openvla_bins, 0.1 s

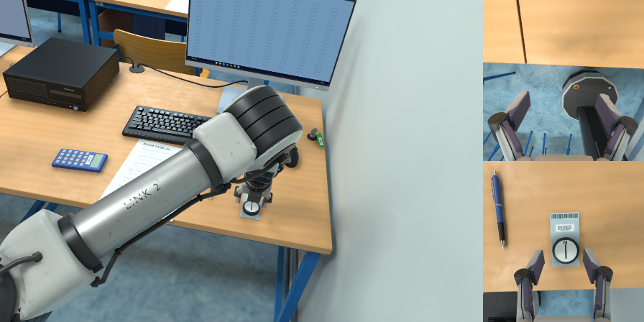R 28 107 1012, -9 49 87, 98 19 -1, 61. L -781 -30 901, -14 75 65, 98 19 0, 96. Camera 1543, 14 -75 -65

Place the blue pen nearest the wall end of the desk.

118 117 131 119 126 129 112 128 128 128 128 128 128 255
